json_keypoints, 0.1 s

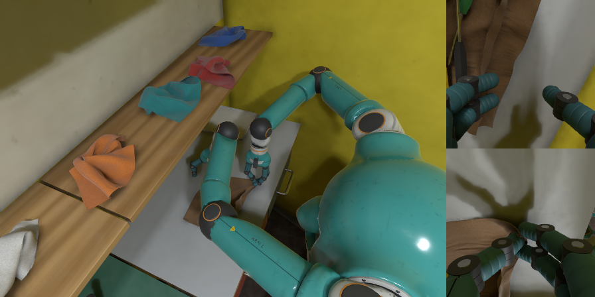R 374 -195 846, 0 16 -99, -100 -10 -1, 0, tips 0 -5 147, 12 6 148, -12 0 147. L 551 -112 892, 40 17 -90, 82 36 44, 43, tips 0 31 146, 12 -29 146, -12 -30 146. Base. Camera 173 393 1659, 34 -61 -71, -91 -42 -7
{"right": {"points": [374.2, -213.7, 964.8, 384.0, -193.8, 846.4, 364.1, -195.7, 846.1], "thumb": [0.0, -4.9, 146.7], "index": [11.5, 6.0, 148.0], "middle": [-11.5, 0.3, 146.6]}, "left": {"points": [502.4, -132.7, 999.3, 577.0, -100.5, 905.5, 524.8, -123.2, 877.6], "thumb": [0.0, 31.0, 145.5], "index": [11.5, -29.4, 146.4], "middle": [-11.5, -29.6, 146.4]}, "base": [0.0, 0.0, 0.000]}

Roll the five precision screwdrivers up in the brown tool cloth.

{"right": {"points": [374.4, -213.7, 964.8, 384.0, -193.9, 846.4, 364.1, -195.8, 846.2], "thumb": [0.0, 4.4, 142.4], "index": [11.5, -2.4, 144.3], "middle": [-11.5, -5.0, 144.2]}, "left": {"points": [502.1, -133.0, 999.4, 577.0, -101.1, 905.6, 524.6, -123.8, 877.7], "thumb": [0.0, 31.7, 145.5], "index": [11.5, -29.0, 146.6], "middle": [-11.5, -29.9, 146.4]}, "base": [0.2, 0.0, 0.000]}
